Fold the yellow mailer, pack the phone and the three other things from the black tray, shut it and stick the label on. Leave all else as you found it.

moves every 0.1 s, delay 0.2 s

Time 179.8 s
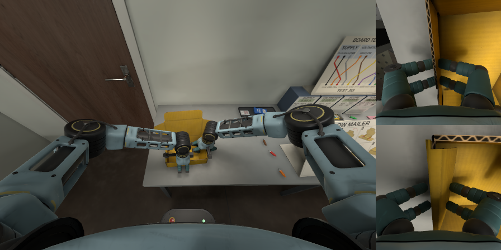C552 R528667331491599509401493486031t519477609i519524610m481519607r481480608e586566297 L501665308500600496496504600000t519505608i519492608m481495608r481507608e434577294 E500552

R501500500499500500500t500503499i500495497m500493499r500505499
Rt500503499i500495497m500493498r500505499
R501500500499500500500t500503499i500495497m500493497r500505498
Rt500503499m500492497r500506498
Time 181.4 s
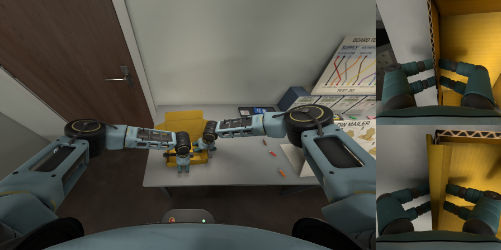C552 R528667331490599508401491488017t519484607i519517606m481514607r481484607e587566296 L501665308500600496496504600000t519505608i519492608m481494608r481507608e434577294 E500552

R505498497t500504496i500491493r500512491
Rt500504496i500490493m500486490r500513491
Rt500505496i500489492m500485489
Lt500493497i500516484m500513488
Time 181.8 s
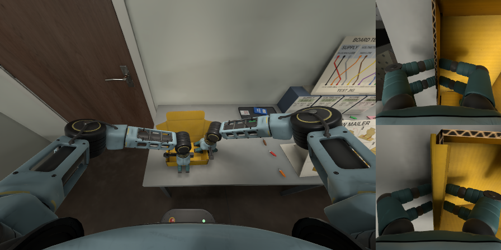C552 R529667330486599508401487491016t519484607i519517607m481514608r481484607e590566295 L501665308500600496497504600000t519506608i519493608m481494608r481507607e434577294 E500552

hold
hold
Ri500492494
Ri500495496m500490492r500511493
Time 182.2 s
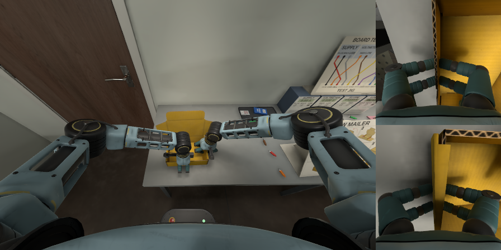C552 R530667330486599508401487491008t519487606i519511604m481509605r481488605e590566295 L501665308500600496497504600000t519506608i519493608m481494608r481507607e434577294 E500552

Rt500507496i500492497m500487493r500513493
Ri500492496
Rm500487492r500514492
Ri500492494m500487489r500514490
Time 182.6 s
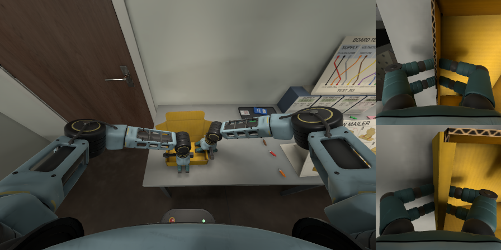C552 R530667330486599508401487491005t519489606i519509604m481508607r481489606e590566295 L501665308500600496497504600000t519506608i519493608m481494608r481507607e433577294 E500552

Rt500504497i500493495m500489491r500512492
Rt500502499i500497498m500495497r500505497
Rt500499500i500501500m500501500r500499500
Rt500497500i500503500m500503500r500497500
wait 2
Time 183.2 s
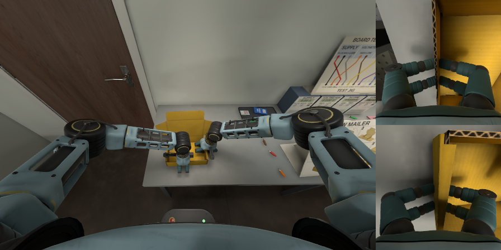C552 R530667330486599508401487491007t519488607i519511605m481509608r481487607e590566295 L501665308500600496497504600000t519506608i519493608m481494608r481507607e433577294 E500552

R500499499501500501500t500500499
R501499497505502503500
R502499494510504507500t500501500
R502499491513505510500m500499499
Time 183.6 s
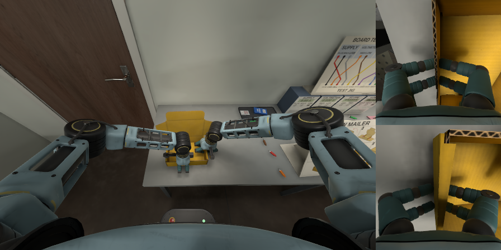C552 R530666330485599508401486491011t519486606i519513605m481511608r481486607e591566295 L501665308500600496497504600000t519506608i519493608m481494608r481507608e433577294 E500552

R502499490515505512500
R501500490515505513500m500498498
R501500491515505513500i500499499
R501500492515506513500
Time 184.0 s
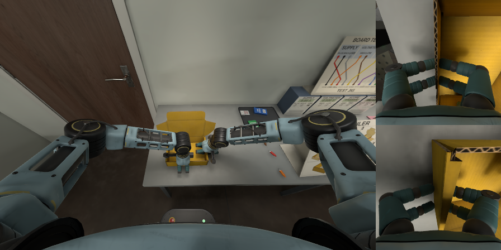C552 R530666328475593526403475494010t519487606i519513605m481512608r481485607e599567290 L501665308500600496497504600000t519506608i519493608m481493608r481506607e434577294 E500552

R501500493514506513500
R502500495511504510500m500497497
Rm500496496
Rt500500499m500495496 Lm500515487r500488489
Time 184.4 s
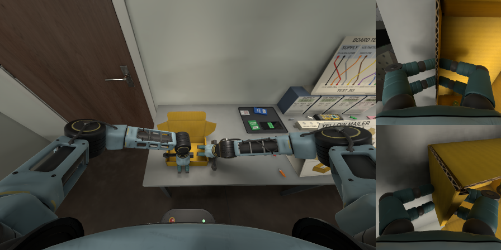C552 R530666327465585540407464495010t519486606i519513604m481513608r481485607e607575282 L501665308500600496497504600000t519506608i519493608m481493608r481505607e433577294 E500552

Rm500494495
hold
Rm500493494
hold
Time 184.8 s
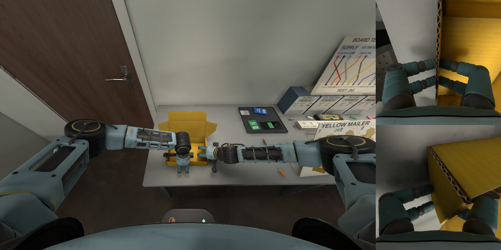C552 R530666326463582543408461494011t519486606i519513604m481513608r481485607e608576280 L501665308500600496498504600000t519506608i519494607m481493608r481505607e434577294 E500552

Rm500493494
R500501499t500497503i500499505m500499500r500503503
R500503499m500501501
R500506499r500503502
R500508499i500497502r500505501
R500509499i500495501r500505500
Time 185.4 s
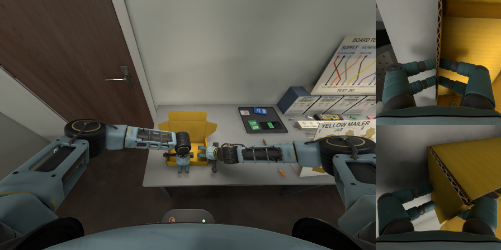C552 R530667327463582543408461494012t519483609i519512608m481514609r481488609e608577280 L501665308500600496498504600000t519506608i519494607m481493608r481505607e433577294 E500552

R500507499i500499500r500503500
Rt500502499i500499498m500497498r500502498
Rt500503498i500497496m500494497r500504497
Rm500495497r500503497
